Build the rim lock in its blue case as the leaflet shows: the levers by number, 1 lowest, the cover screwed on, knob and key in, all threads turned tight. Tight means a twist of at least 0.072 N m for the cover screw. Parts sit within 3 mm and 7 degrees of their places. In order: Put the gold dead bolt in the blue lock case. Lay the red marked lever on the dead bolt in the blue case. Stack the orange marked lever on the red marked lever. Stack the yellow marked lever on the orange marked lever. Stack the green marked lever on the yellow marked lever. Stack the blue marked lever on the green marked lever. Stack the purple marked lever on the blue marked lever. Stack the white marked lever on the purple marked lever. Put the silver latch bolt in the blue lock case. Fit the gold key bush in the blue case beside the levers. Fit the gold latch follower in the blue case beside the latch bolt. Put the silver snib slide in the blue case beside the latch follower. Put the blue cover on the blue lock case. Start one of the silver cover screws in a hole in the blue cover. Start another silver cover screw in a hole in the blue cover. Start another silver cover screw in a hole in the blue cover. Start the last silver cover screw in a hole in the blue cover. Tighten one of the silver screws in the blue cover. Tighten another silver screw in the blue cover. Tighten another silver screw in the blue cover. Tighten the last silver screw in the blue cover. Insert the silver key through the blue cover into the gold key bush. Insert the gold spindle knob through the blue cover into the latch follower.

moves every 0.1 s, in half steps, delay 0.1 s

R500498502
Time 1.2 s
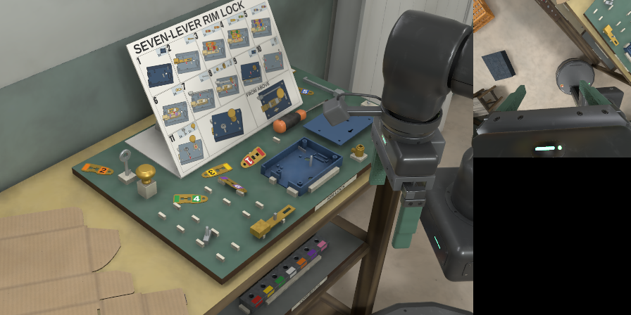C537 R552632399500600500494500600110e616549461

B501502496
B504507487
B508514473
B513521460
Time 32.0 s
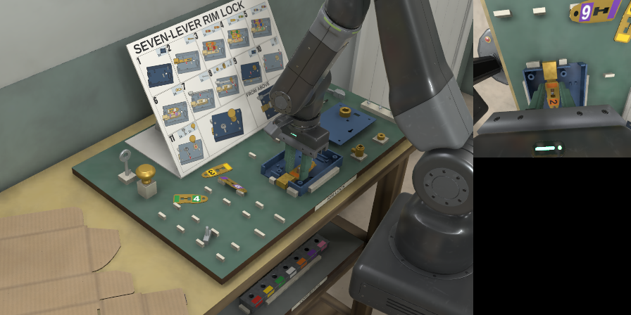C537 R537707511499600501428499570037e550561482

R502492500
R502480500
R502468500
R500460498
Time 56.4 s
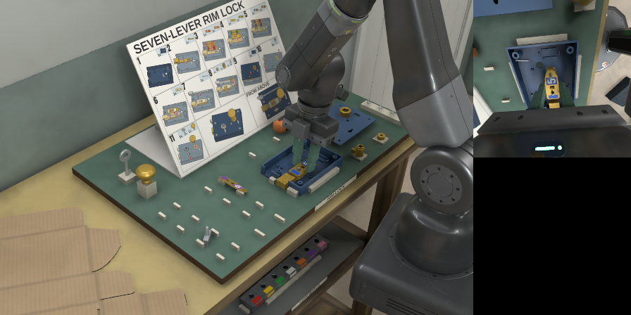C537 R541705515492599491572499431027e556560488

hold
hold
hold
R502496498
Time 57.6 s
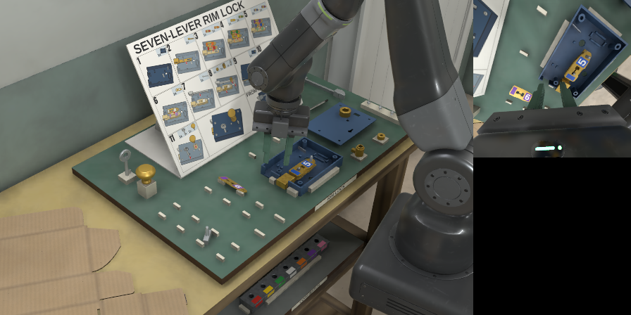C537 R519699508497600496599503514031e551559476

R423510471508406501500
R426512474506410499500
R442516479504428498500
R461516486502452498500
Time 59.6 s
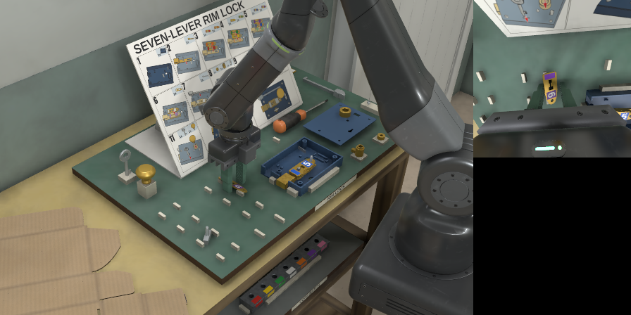C537 R504709503500600500566500575031e535568474

R511500513500488500500
R513500511500490500500
R511500511500490500500
R507500507
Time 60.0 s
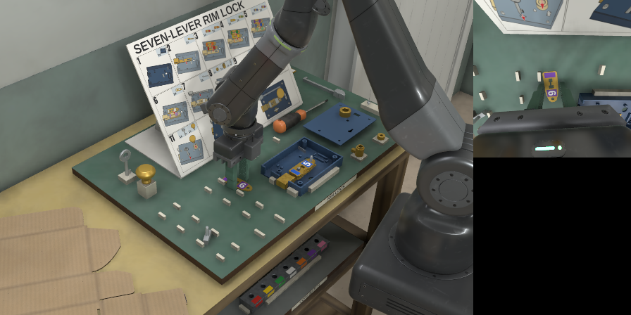C537 R506709506500600500559500580031e535568476

R504500502500498500500
hold
hold
R502500498500500500469
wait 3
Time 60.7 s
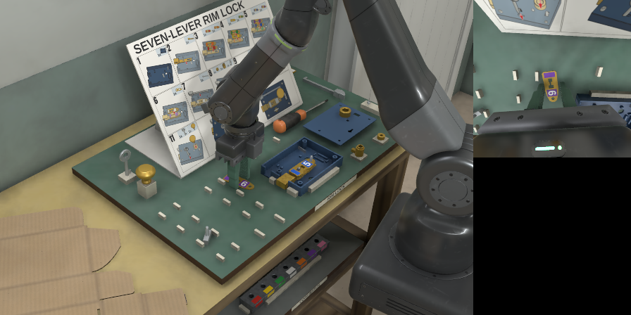C537 R506709506500600500559500581031e536568476

hold
hold
R500498500
R500488500
R502474500500498500500
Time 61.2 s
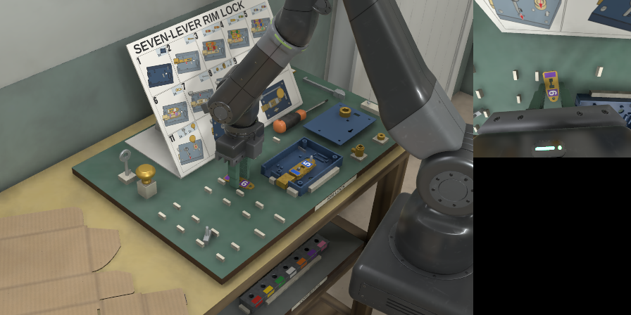C537 R506708506500600500559500581027e536567476

R512456501500490500500
R522448504500478500500
R541450511500452500500
R561462515500430500500
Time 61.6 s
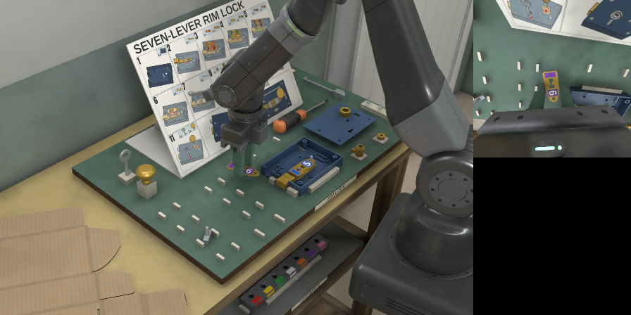C537 R511698508500600500542500591027e546561474

R572476518500418500500
R572488518500416500500
R572496518500414500500
R572502518500414500500
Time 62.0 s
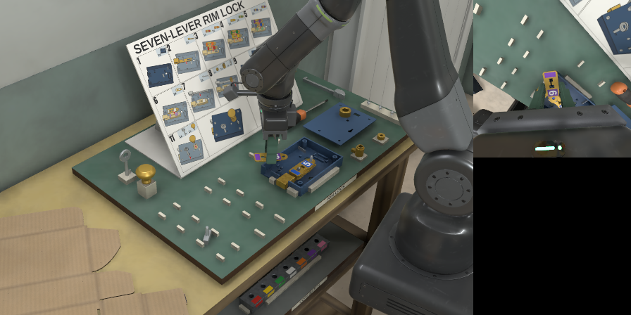C537 R528695512500600499473501596027e555557475

R570506518500418500500
R567512515502424498500
R549518511502442498500
R527520507500464500500
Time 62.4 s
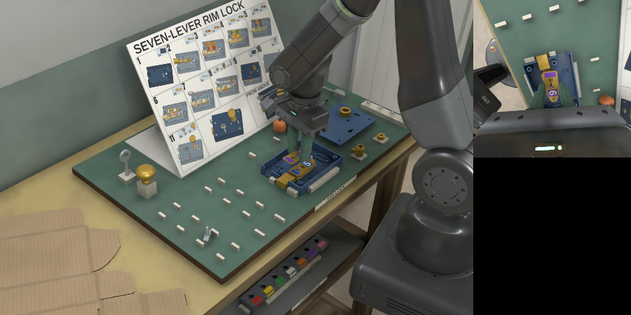C537 R540698515500600500433500574027e559556479

R512512503500484500500
hold
hold
R500500498
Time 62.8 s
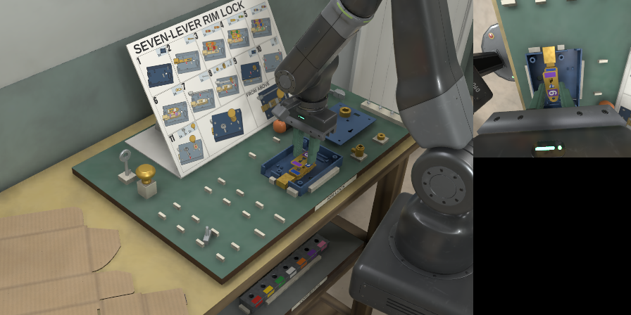C537 R541699515500600500428500569027e558557480

hold
R500506498500504500500
R500510498502508500500
R500514498
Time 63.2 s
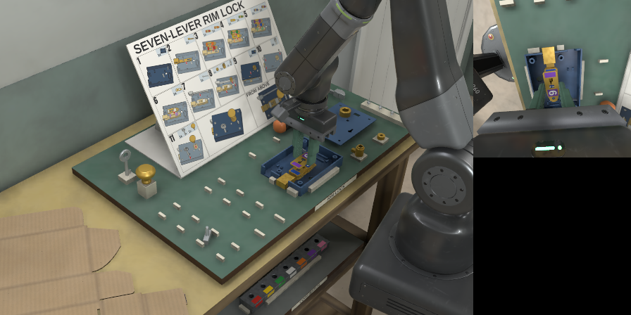C537 R541701515500600501430500571027e557558481

R500514498500502500500
R502516500
R502516500
hold
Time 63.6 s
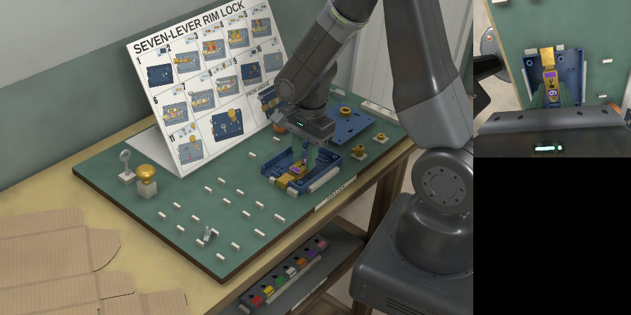C537 R541705515500600500430500572027e554560484

R500502498
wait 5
R500500498
hold
hold
R500500498500500500510
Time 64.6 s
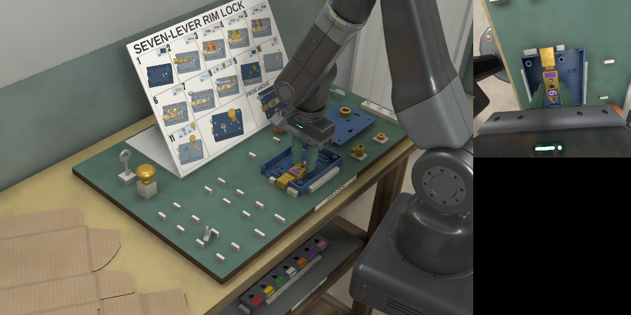C537 R541705515500600500430500572027e554560484

R500500498500500500507
hold
hold
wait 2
R500488500
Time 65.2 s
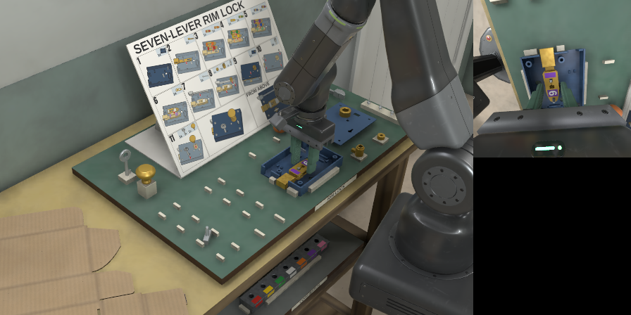C537 R541705515500600500430500572034e554560484

R502468500
R504458517500516500504
R511466549500542500500
R513478582500564500500
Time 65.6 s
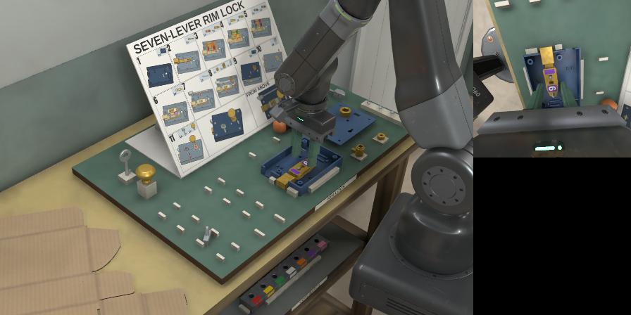C537 R542698520500600500441500581034e560557482

R517488600500576500500
R519496605500582500500
R519498605502584500500
R517498604502584500500
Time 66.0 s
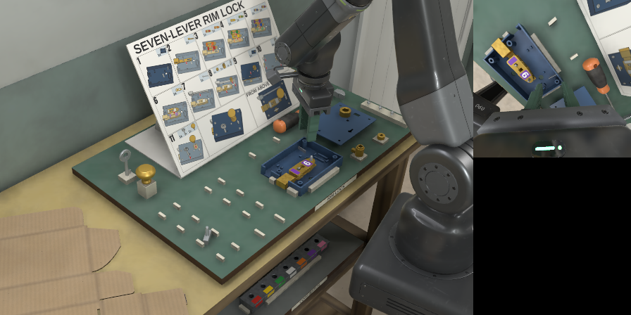C537 R546696542500600500498500600038e562561494

R517498604502584500500
R518500607500584500500
R519500605500584500500
R519498605502584500500
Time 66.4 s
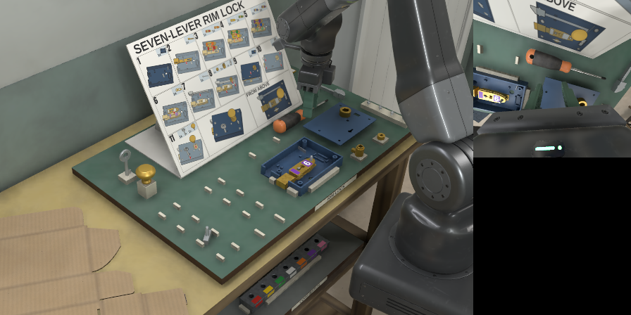C537 R549696563500600499551501586038e564567507

R519498605502584500500
R519498605502584500500
R517498604502584500500
R513500604500584500500
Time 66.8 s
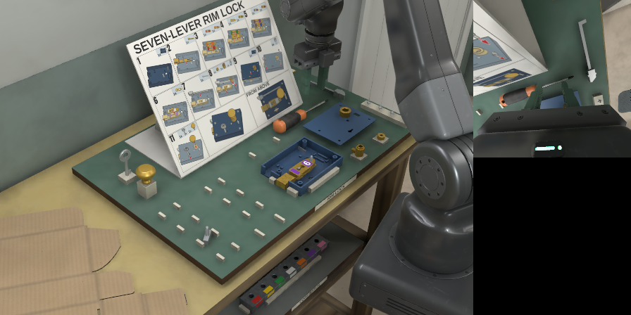C537 R554696589500600500595500531038e566577520

R507502603500586500500
R497504604502586500500
R485506603502584500500
R473512596500580500500
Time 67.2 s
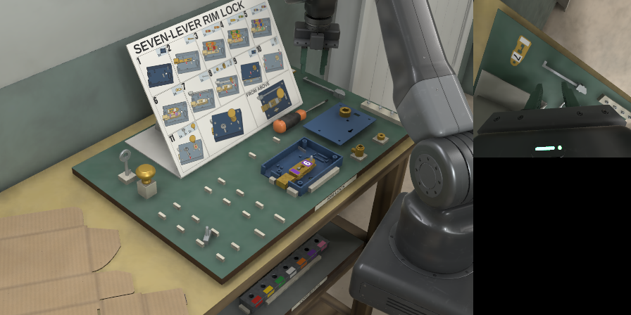C537 R554697609500600500597500476038e565591533

R461518584500572500500
R459520564502556500500
R469522541502536500500
R483516522502520500500
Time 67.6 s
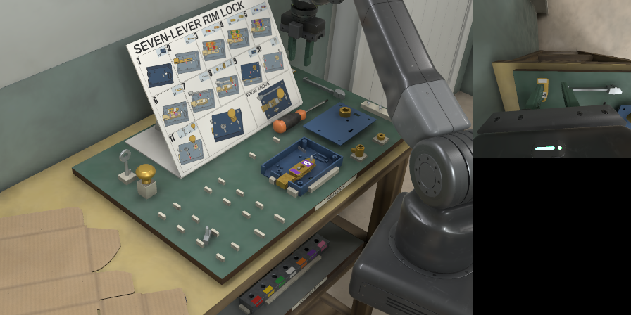C537 R546702627500600499573500432038e560609542

hold
hold
hold
hold
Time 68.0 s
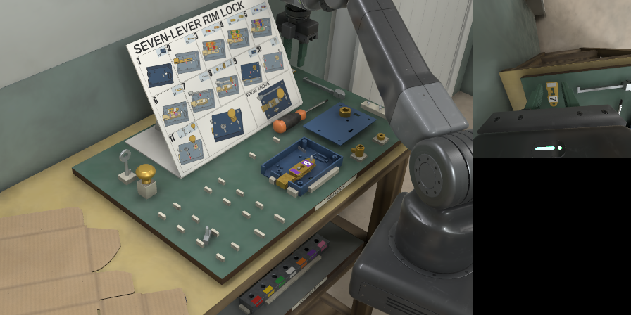C537 R545703628500600500571500429038e560611543

hold
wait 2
R498510498
R498524498
R498528498
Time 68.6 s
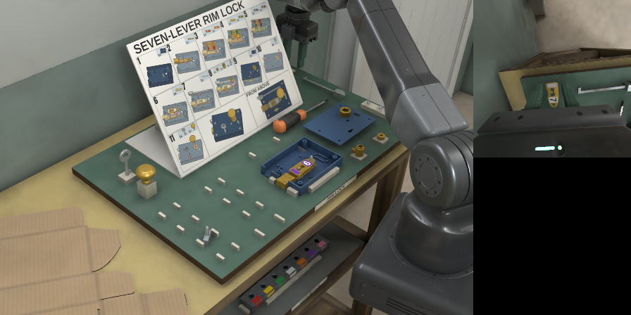C537 R545707629500600500571500429038e560612544

R500520498500500500462
R500508498
hold
hold
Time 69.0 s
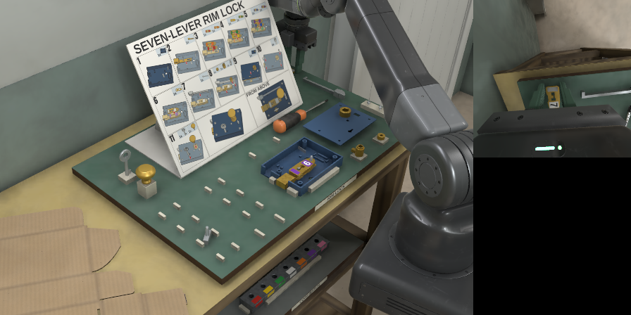C537 R545709629500600500571500429027e559614544

hold
R500486498
R502472496
R508452487502496500500
R517438474500490500500
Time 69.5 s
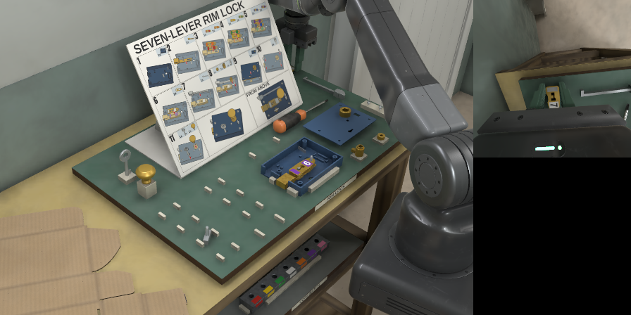C537 R545704628500600500572500430027e560610543

R534438449500476500500
R546450427500460500500
R537466405500444500500
R520480394500432498500
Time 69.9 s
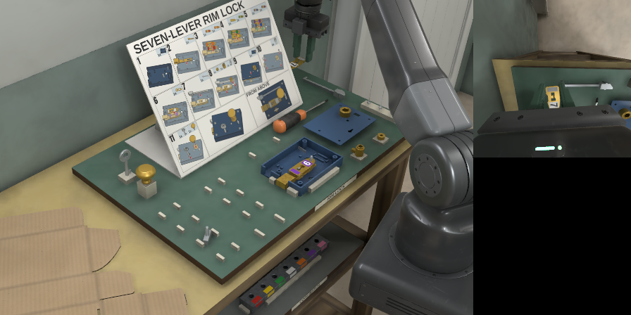C537 R552694616499600501585501448027e565590532

R502492390498422498500
R492496388498418500500
R486500390498416500500
R482502389498414500500
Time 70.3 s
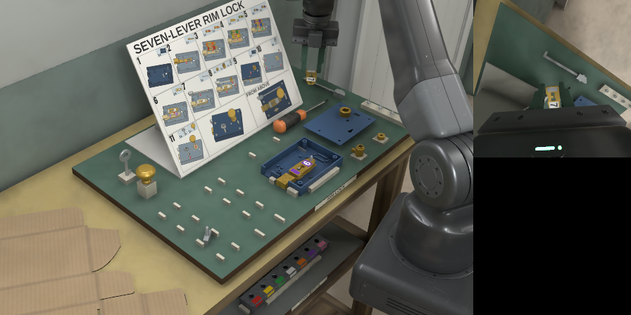C537 R552693590500600500599500512027e565576518

R480504389500414500500
R480504391500414500500
R480502391500412500500
R480504391498414500500
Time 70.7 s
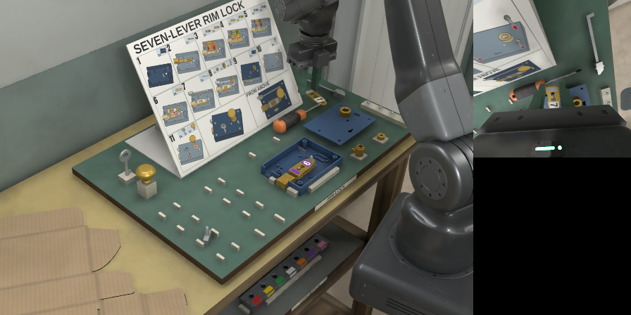C537 R547694569500600501577500564027e563567505

R480504389498414500500
R480504391500414500500
R480502391500414500500
R482504391498414500500
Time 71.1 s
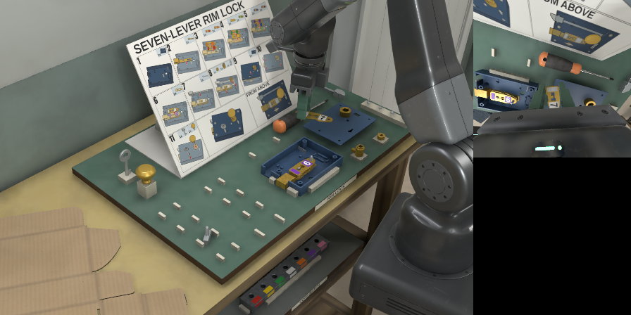C537 R542695543500600501514499599027e561561493

R482504391498414500500
R480506391500414500500
R481508395500418500500
R482510405498426500500
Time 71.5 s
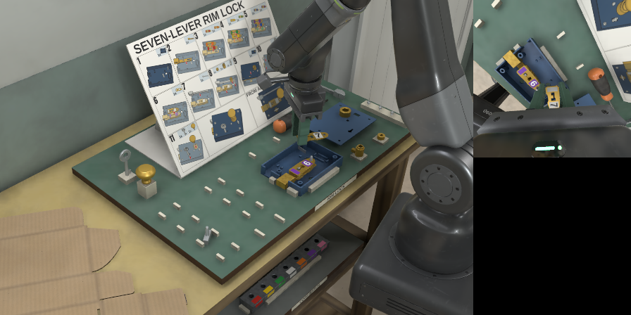C537 R538697520501600501452500588027e559557480

R488512430498444500500
R493514455498464500500
R496508479498482502500
R499502494
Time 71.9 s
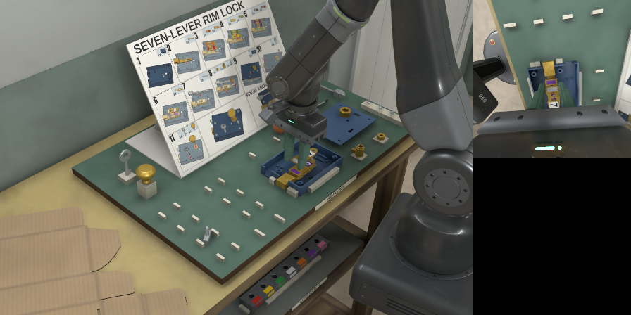C537 R535699509501600500428501569027e556557476

R502500500500500500500
hold
hold
R500498498
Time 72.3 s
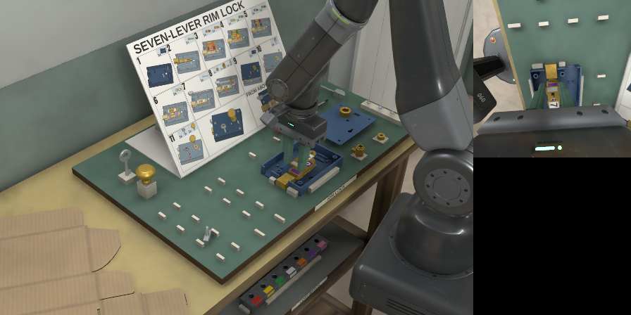C537 R535699509501600500428501569027e556557476

hold
R500502500
R502508500502500502500
R502512500
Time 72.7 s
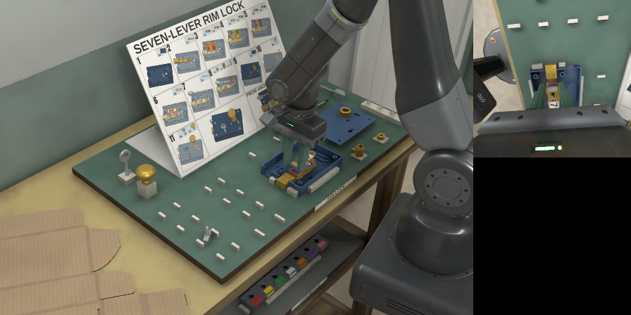C537 R535701509500600500428500569027e555557476

R502512500502502500500
R500512500
R500514498500500500500
R500512498
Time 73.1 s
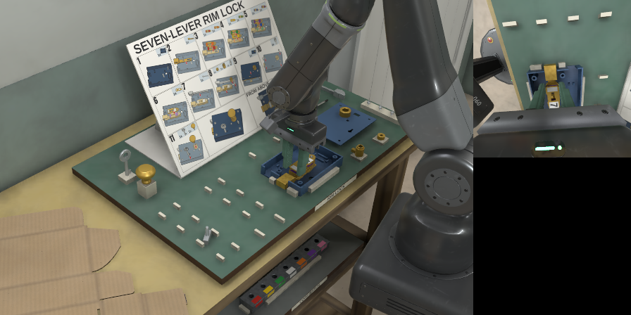C537 R535704509500600501428499569027e552559478

hold
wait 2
R500500498500500500510
R500500498500500500507
hold
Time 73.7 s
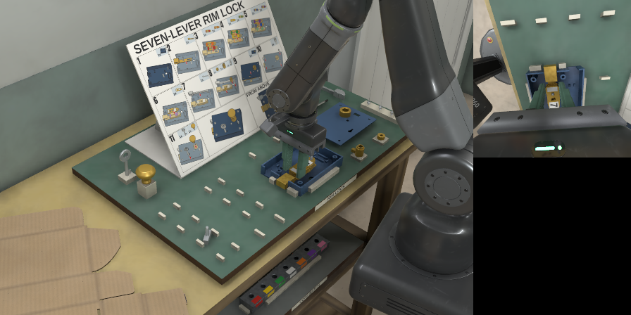C537 R535704509500600501428499569027e551559479

hold
hold
R502498500
R502488500
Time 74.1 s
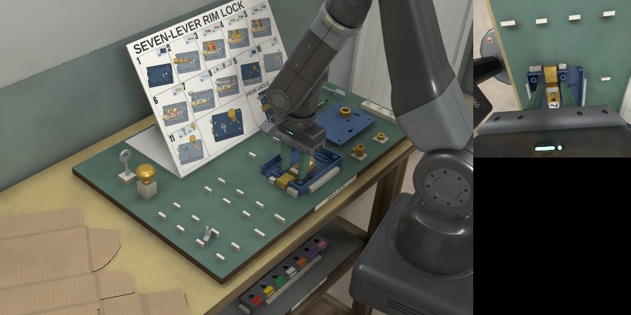C537 R535704509500600501428499569034e552559479

R502472500
R506464517500508500484
R515468548500524500500
R523480579500538500500
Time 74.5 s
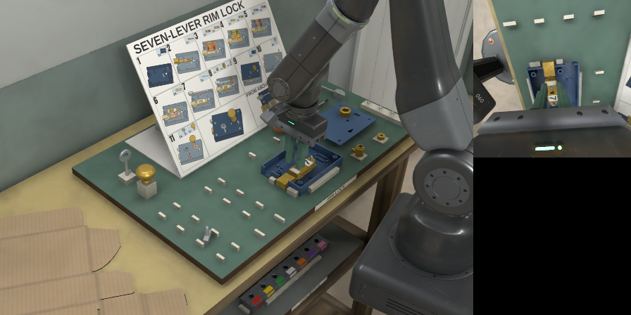C537 R537698514500600501434499575018e558556478

R527492598500546500500
R531500606500550500500
R532504608500550500500
R532504608500550500500
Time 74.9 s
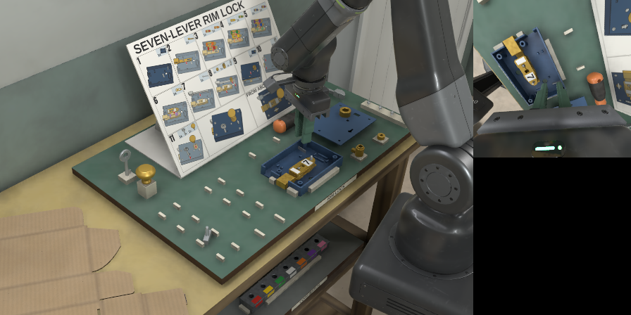C537 R543697536500600500464500593018e561560491

R531504606502552500500
R531504606502552500500
R531504606500550500500
R531502606500550500500
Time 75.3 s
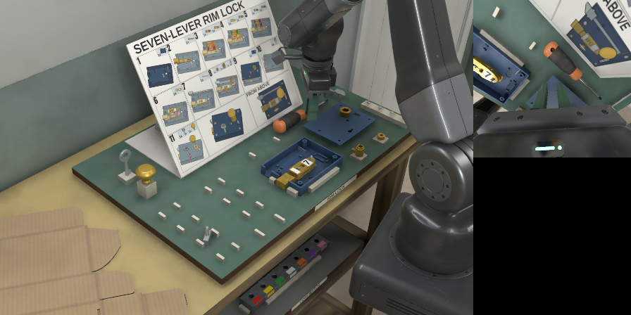C537 R551698563499600500507501600018e564566505

R531502606502552498500
R531502606502552498500
R531504606502550500500
R531504604500548500500
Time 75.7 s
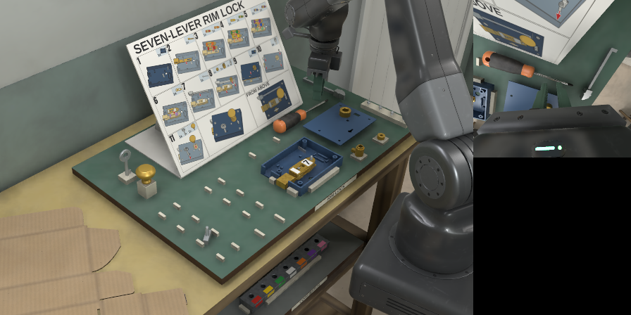C537 R558699586500600500544500590018e567575518

R529506598500546500500
R523508579502540500500
R516512554502528500500
R509510529502516500500
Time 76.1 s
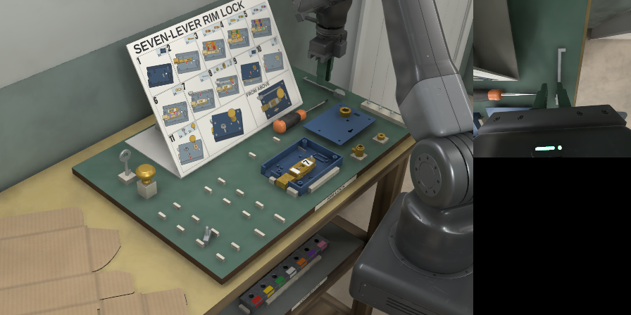C537 R562701601500600500565501576018e569584529

R505504513
hold
R500498498
hold
R498506498
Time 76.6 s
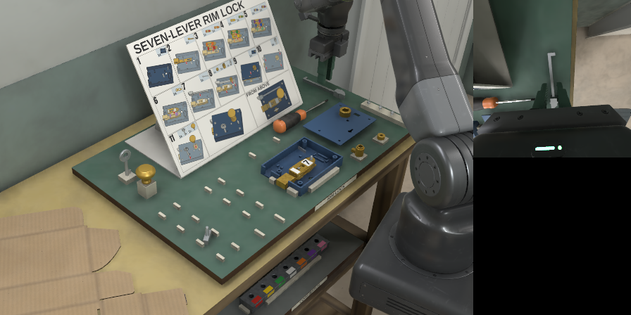C537 R563702603500600500567500574018e569586530

R498520498
R498526498
R500524498
R500516498500498500482
